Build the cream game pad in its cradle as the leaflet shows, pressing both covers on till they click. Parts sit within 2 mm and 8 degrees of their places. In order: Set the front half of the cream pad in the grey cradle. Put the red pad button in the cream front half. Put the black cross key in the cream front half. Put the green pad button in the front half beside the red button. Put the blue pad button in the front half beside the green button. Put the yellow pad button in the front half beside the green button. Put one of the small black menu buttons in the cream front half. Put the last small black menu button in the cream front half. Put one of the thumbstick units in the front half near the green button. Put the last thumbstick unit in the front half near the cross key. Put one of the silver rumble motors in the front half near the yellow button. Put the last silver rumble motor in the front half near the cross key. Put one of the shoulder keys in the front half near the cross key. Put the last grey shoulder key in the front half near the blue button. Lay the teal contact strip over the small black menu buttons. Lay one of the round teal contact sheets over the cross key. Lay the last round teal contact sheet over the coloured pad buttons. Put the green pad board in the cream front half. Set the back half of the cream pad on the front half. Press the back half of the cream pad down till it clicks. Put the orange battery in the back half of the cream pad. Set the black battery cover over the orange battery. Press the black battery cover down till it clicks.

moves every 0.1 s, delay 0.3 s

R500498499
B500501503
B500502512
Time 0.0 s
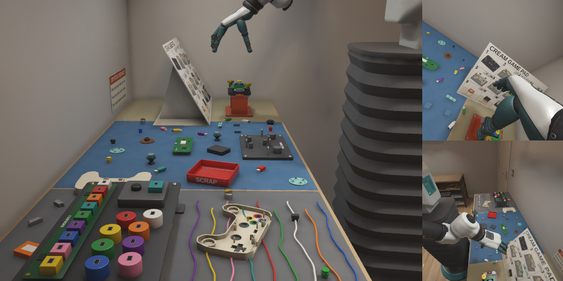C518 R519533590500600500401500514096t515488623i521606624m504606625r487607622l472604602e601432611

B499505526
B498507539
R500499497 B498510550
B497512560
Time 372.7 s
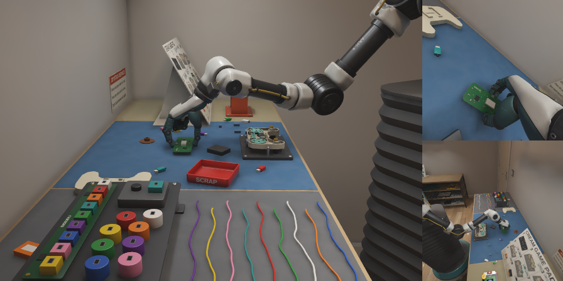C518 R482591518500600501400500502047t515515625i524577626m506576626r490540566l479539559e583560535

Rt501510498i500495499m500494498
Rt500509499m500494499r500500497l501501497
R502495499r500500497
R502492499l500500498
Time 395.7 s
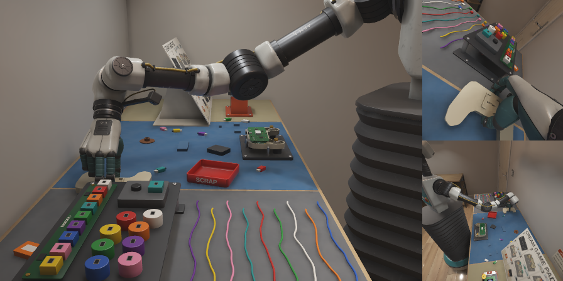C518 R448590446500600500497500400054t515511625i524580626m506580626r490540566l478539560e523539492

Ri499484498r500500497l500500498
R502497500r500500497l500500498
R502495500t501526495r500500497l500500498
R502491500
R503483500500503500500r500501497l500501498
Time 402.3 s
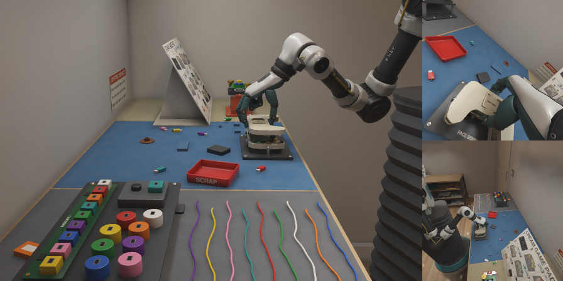C518 R534576515500600500400500502050t515514624i524579625m507579625r490543556l478542551e621568544

hold
R500502500500501500500
R500506500500502500500
R501508500
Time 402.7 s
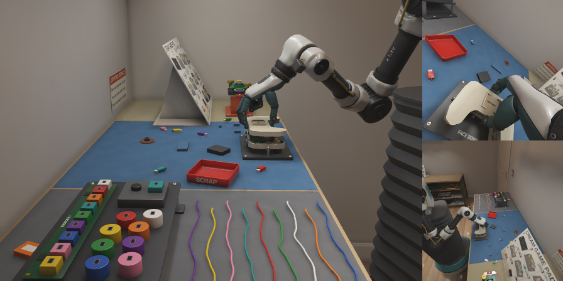C518 R534577515500600500400500502052t515513625i524579625m507579625r490543556l478542551e622568544

R501506499
R500503499
R500501499
hold
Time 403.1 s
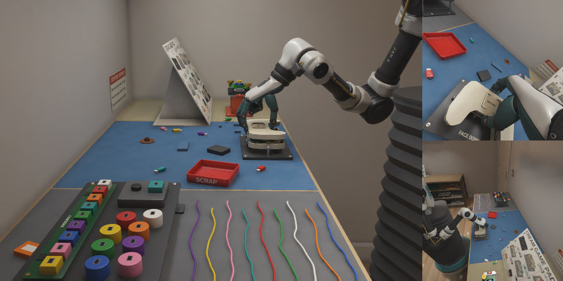C518 R534579516500600500400500504052t515512625i524579625m507579625r490543556l478542551e623569543

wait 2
R501500499
R501501499
R500501499
R500501499
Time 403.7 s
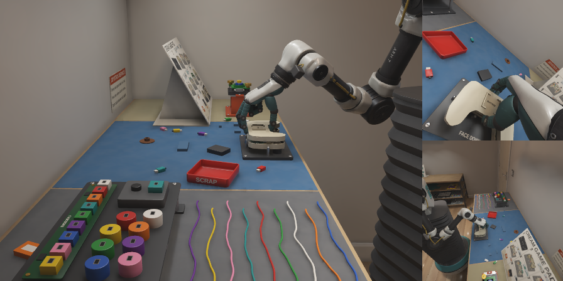C518 R534580516500600500400500504052t515512625i524579626m507579625r490543556l478542551e624569542

R500501499
R501501499
R501500499
hold
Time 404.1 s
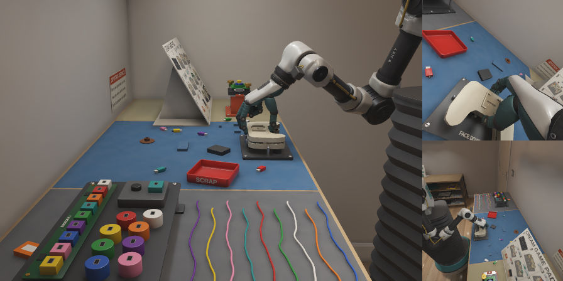C518 R534581516500600500400500504052t515512625i524579626m507579625r490543556l478542551e624569542

hold
Rt502521497i499489499m500490498
Rt501507500i500496500m500496500
Rt500499500i500501500m500501500
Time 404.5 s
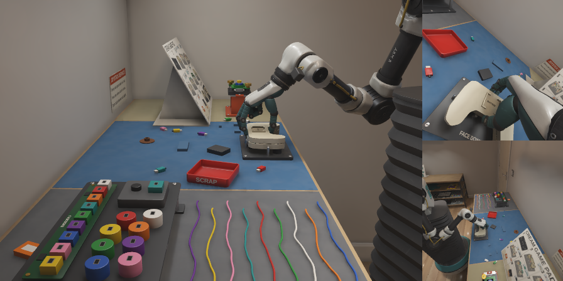C518 R534582516500600500400500504052t515512625i524579626m507579625r490543556l478542551e625569542

Rt500497500i500503500m500503500
Rt500496500i500505500m500505500
Rt500494500i500507500m500507500r500498504l501498502
Rt500496500i500505500m500505500l501498505
R500499499t500499500i500502500r500498507l500499504
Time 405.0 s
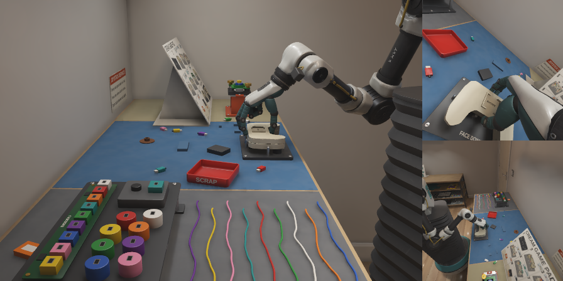C518 R534582516500600500400500504057t515510625i524581626m507581626r490543556l478542551e625569542

Rr500500504l500499503
Rr500500502
Rr500500502l500500502
Rl500500502
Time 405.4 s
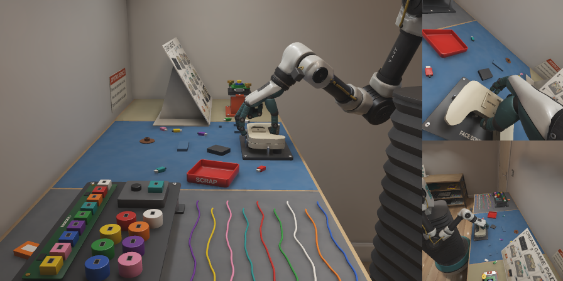C518 R534582516500600500400500504067t515505625i524587626m507588626r490541561l478540555e625569542

Rr500500502
Rr500500502l501500502
R501495499
R501488499r500499501
R500482499
R500479499500500501500
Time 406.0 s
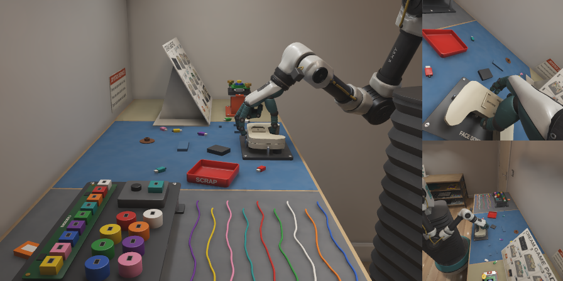C518 R534582516500600500400500504066t515506625i524587626m507588626r490541565l479539559e625569542

R500482500
R500485500m500499500
R500490501
R500494500
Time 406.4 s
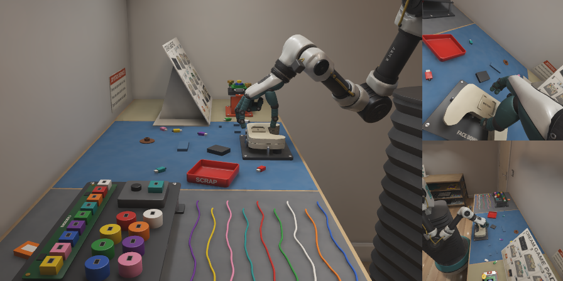C518 R534576516500600500400500504066t515506625i524587626m507588626r490540566l479539559e622568544

R501496500
hold
hold
hold
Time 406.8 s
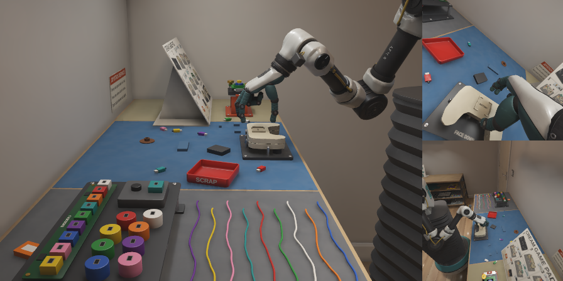C518 R534573517500600500400500504066t515506625i524587626m507587626r490540566l479539559e620566547

Rt500501500
Rt516508501i500509499m500504500r500500502
Rt544532494i501523495m499515500r499500516l500498505
Rt555556477i502544481m499539495r496526548l497506529
Rt537573459i502540479m498556481r492577547l488540544
Rt500569456i502530478m498548477r493598516l477575525
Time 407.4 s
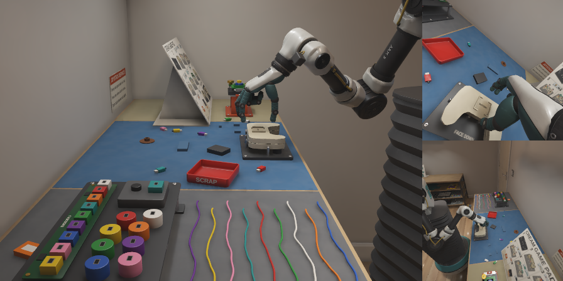C518 R534572517500600500400500504066t518508625i524589626m507588626r490540566l479539559e620566547

Rt485544470m499522487r496574487l483572500
Rt485518489i500505495m499505495l495545482
Rt493502500i497494507m500492506r500509492l501511492
Rt495487509i491463525m499454519r501482512l502498502
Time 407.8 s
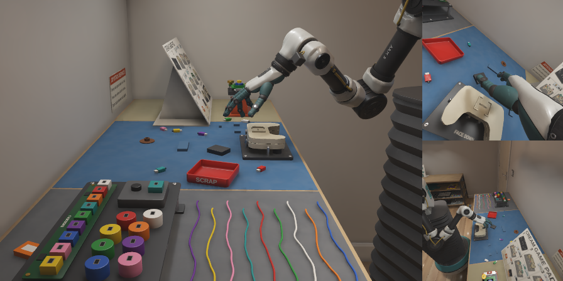C518 R534572517500600500400500504043t575583587i526636604m505644611r483608620l464575605e620566547

Rt489473513i490430528m500410500r504430513l506461515
Rt478460508i494423517m502410468r507405480l514428496
Rt469458496i500442501m503444453r506427453l515430467
Rt475469492i501473497r504470453l505461457
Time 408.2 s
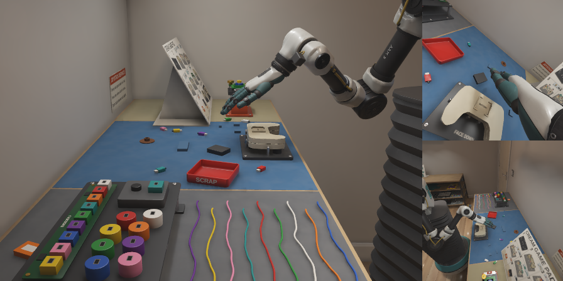C518 R534572517500600500400500504020t558598579i523631610m504635616r483636605l460617591e620566547

Rt486483495i500494498l505491473
Rt492493497i500499500m500499494r500500492l504500494
R500500498l501501497
R500505498
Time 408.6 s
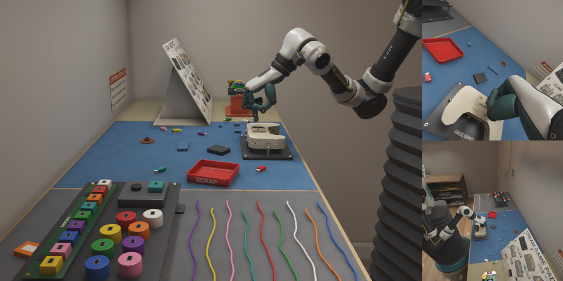C518 R534572517500600500400500504000t532556585i517552626m506545584r490541580l472540577e620566547

R500511498t499499499
R500514499
R500514499
R500510499
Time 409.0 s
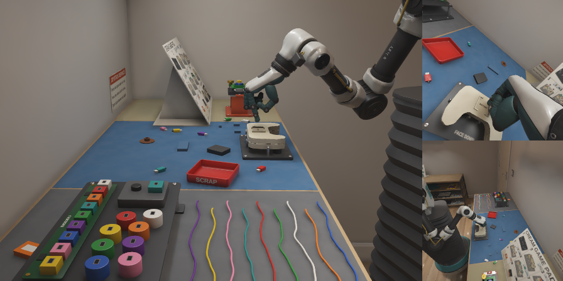C518 R534573517499600500400499504000t522545581i517548625m506543575r490540566l477539560e620566546

R501507499
R501506499
R501508499
R501510499
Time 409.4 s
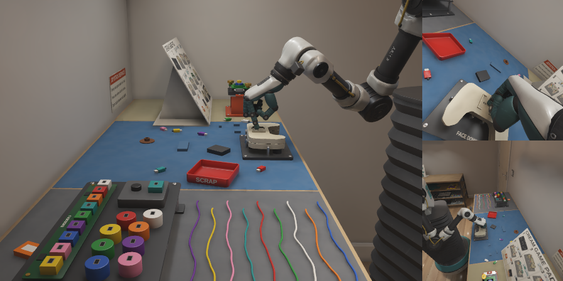C518 R534578517499600500400499504000t521544580i517548624m506543575r490540566l477539560e623568545

R502511499
R502513499
R502514499i499503501
R502515499
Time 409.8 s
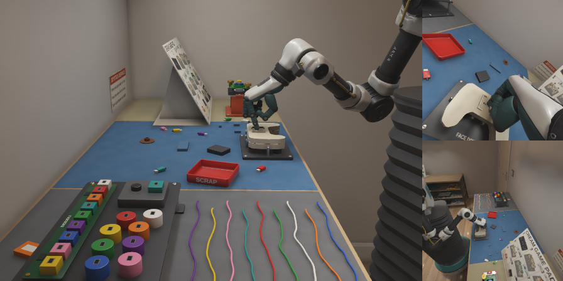C518 R533579517498600500400498504000t521544580i518546624m506543575r490540566l477539560e624568545

R503517499i499504501
R503518499i499505502
R503519499i499505502
hold
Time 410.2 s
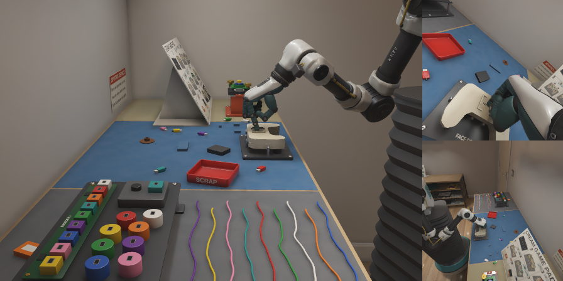C518 R533579517497600500400497504000t521544580i518545624m506543575r490540566l477539560e624568545

R503518499i499507502
R504514499i499506502
R504509499i498509503
R503504499t500501500i498510503
R502499499i499507502
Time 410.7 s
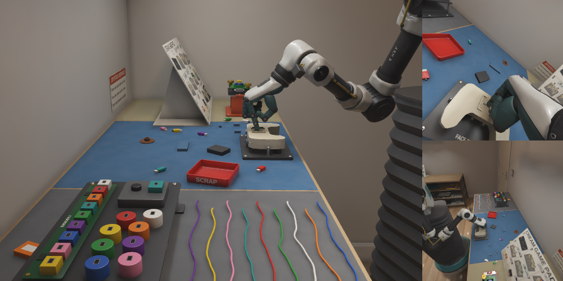C518 R533579517496600500400496504000t521543580i518544623m506543575r490540566l477539560e624568545

R501493499i499507502
R501486499
R501482499i500502500
R501483499i500498499
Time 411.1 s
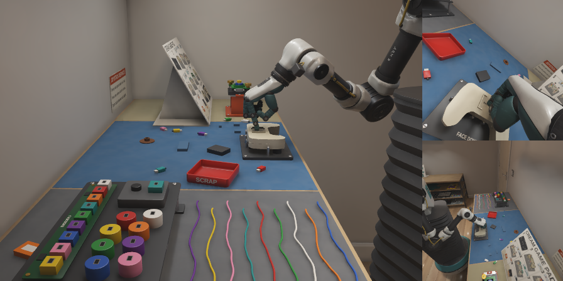C518 R534579517498600500400498504000t521544580i517547624m506543575r490540566l477539560e623568545

R501489499i500497499
R500493498i500501500
Ri500502501
Ri500502501
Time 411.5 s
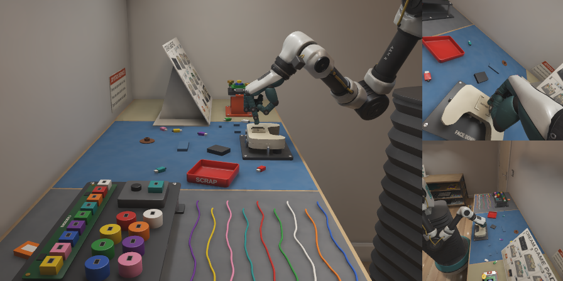C518 R534574517500600500400500504000t521544580i517548625m506543575r490540566l477539560e620566547

hold
hold
R498489498
R495480496
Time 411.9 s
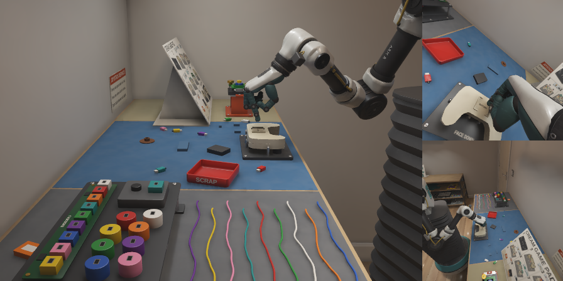C518 R534572517500600500400500504000t521544580i518547624m506543575r490540566l477539560e619566547

R487477492
R481484488
R480491488
R485495490
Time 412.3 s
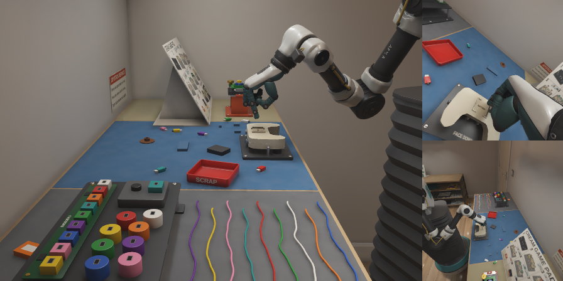C518 R533569516499600500400499504000t521544580i517548625m506543575r490540566l477539560e617566546

R492498494
R496499497
R499499498
hold
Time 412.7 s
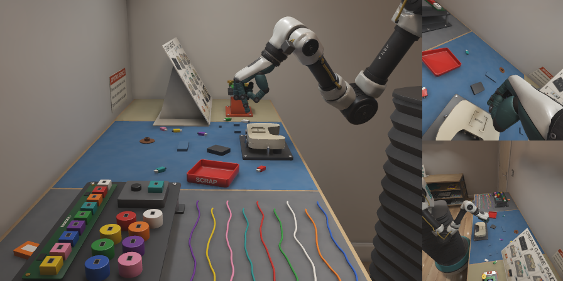C518 R526565513500600500400500504000t521544580i517548625m506543575r490540566l477539560e608567535

hold
hold
hold
Rt499500508i498508502
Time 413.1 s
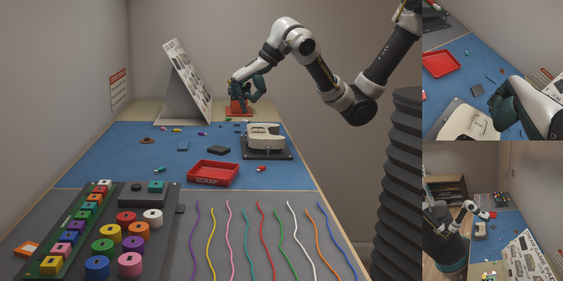C518 R525565512500600500400500504000t521544580i517548625m506543575r490540566l477539560e607568532

Rt498492529i497527504l501500500
Rt495467542i497545501
Rt495449533i499547497
Rt497454515i501532495l501500500
Rt498472500
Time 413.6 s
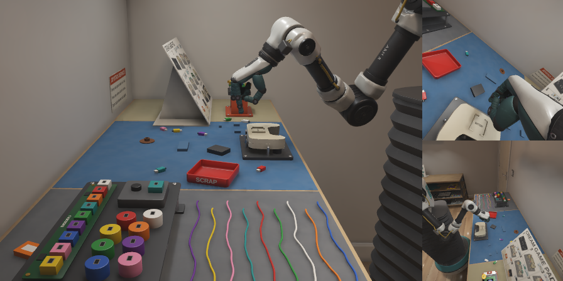C518 R525565512500600500400500504000t520541600i515565628m506543575r490540566l478539560e607568532

hold
hold
hold
B504502505
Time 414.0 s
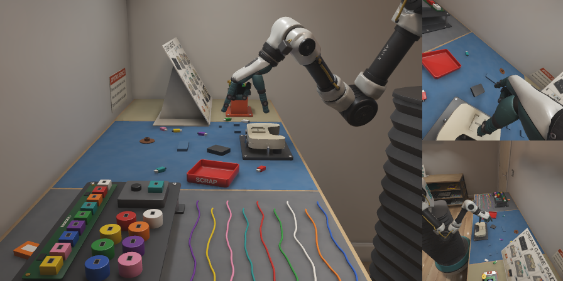C518 R525565512500600500400500504067t516492624i515605624m506543575r490540566l478539560e607568532

B511506515
B519510527
B526514537
B533518547
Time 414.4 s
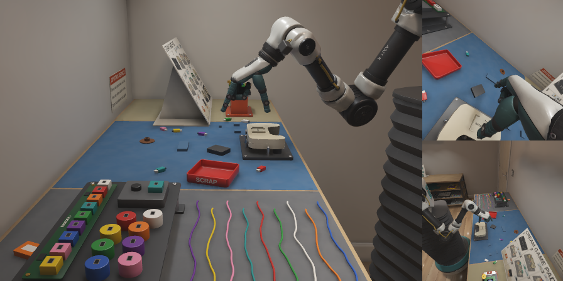C518 R524565510499600500400499503071t515488623i515606624m506543575r490540566l479539560e606568532

B539522555
B544526562
B547528567
B549529571
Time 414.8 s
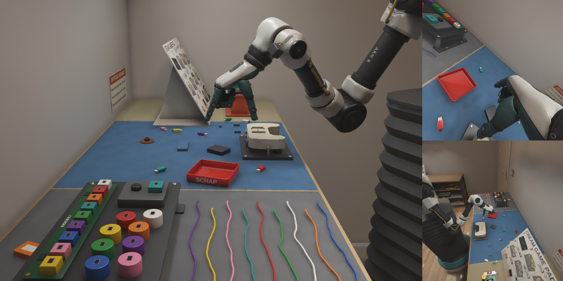C518 R512565485499600500400499492071t515488623i515606624m506543575r490540566l479539560e593568517

R501498499 B550530573
B551531574
B549530572
B547528569
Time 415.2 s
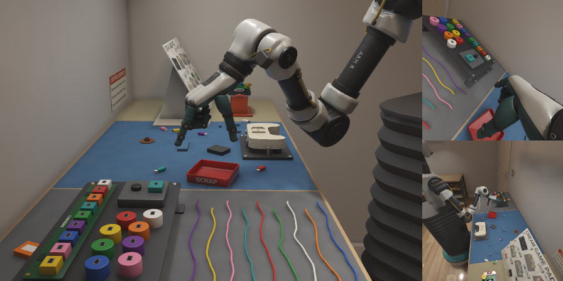C518 R498565438500600500404500473071t515488623i515606624m506543575r490540566l479539560e572568487

B543525562
B539522556
B533519547
B527515539
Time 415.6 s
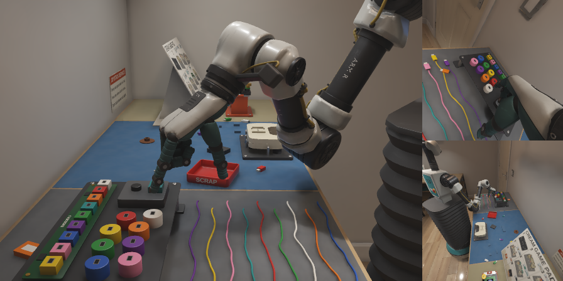C518 R493565387500600500411500454071t515488623i515606624m506543575r490540566l479539560e556568451

B520511528
B512506517
hold
hold
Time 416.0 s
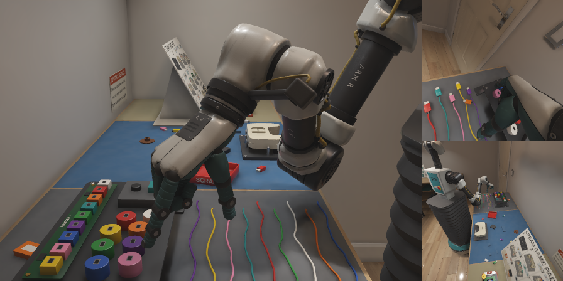C518 R496565355500600500418500443071t515488623i515606624m506543575r490540566l479539560e549567424

hold
hold
hold
hold
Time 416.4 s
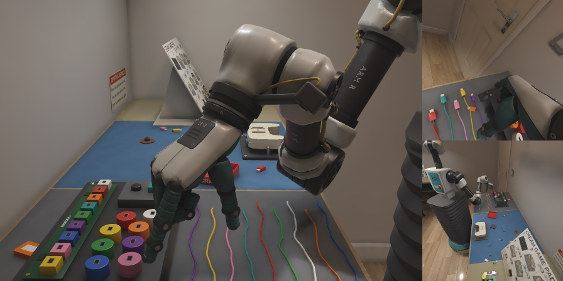C518 R496565351500600500419500441071t515488623i515606624m506543575r490540566l479539560e547567419

hold
hold
hold
hold
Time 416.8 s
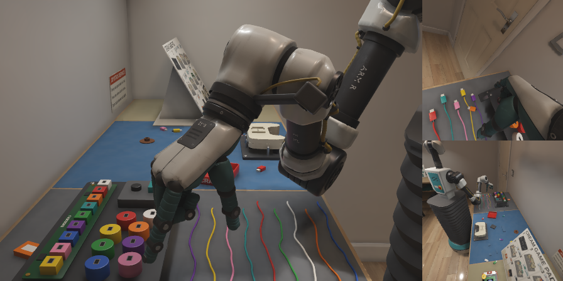C518 R496565351500600500419500441071t515488623i515606624m506543575r490540566l479539560e548568418

hold
R490499503500499500500
R476500506500497500500
R461501511500495501500
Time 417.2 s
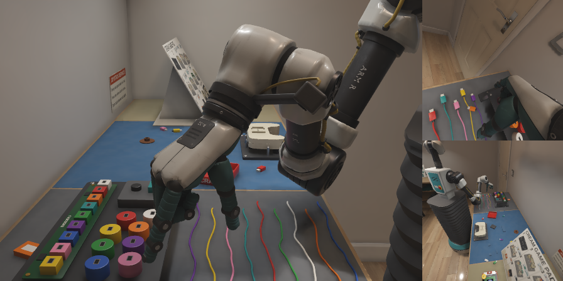C518 R496565351500600500419500441071t515488623i515606624m506543575r490540566l479539560e548568418

R452502514500492501500
R447502516500490501500
R445502517500489501500
R446502519500488501500
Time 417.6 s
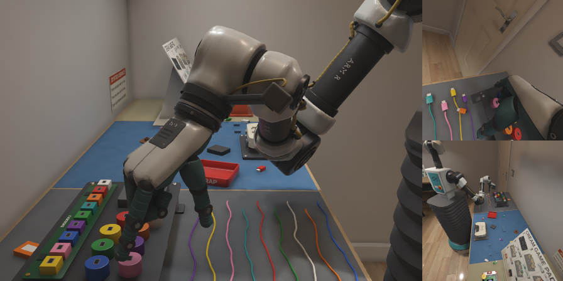C518 R486566354499600500422499437071t515488623i515606624m506543575r490540566l479539560e538561428

R447502523500487501500
R448502528500487502500
R450502532500487502500
R454502535501488502500
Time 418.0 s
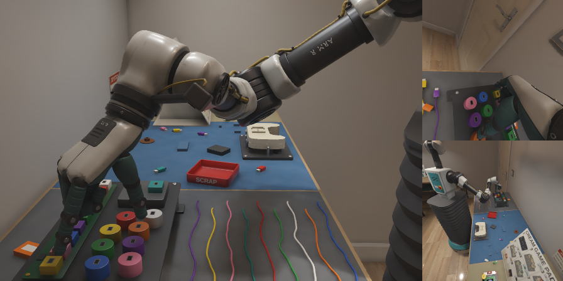C518 R465567361499600501432500426071t515488623i515606624m506543575r490540566l479539560e522543445

R455503537501488501500
R458510536501489501500
R461519534500489501500
R472531526500491501500
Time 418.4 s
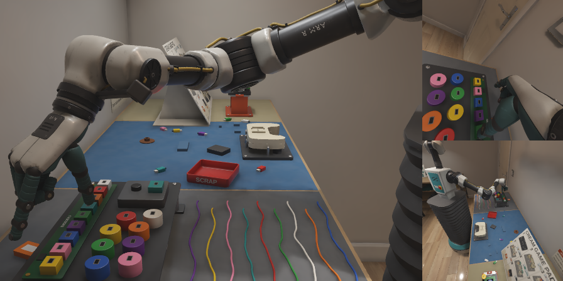C518 R445569374497600502446500416071t515488623i515606624m506543575r490540566l479539560e516528451

R481538518501493501500
R492538509
R498532504t500510502i499495502
R501521502t501516500i500489501
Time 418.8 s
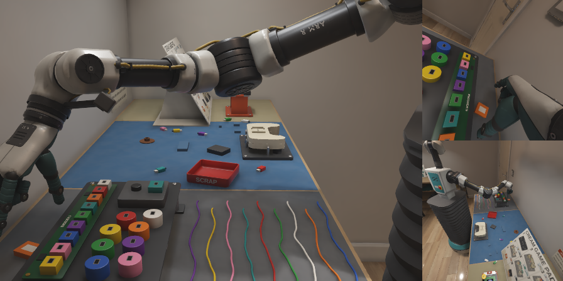C518 R431578386496600501457499410071t515488623i515606624m506543575r490540566l479539560e513528445

R501512501500500501500t501515498i500489501
R501505500t500511493i500487496
Rt500511486i500487488
R502499500t501510486i501486483
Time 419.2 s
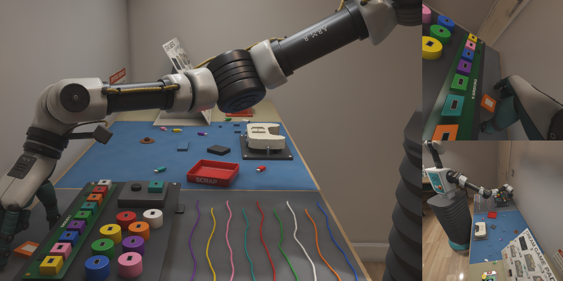C518 R429590388496600502459500409055t515500624i515597625m506543575r490540566l479539560e514534437

Rt501511489i501490487
Rt500505495
Rt500504498i500497499
Rt500502499i500498499
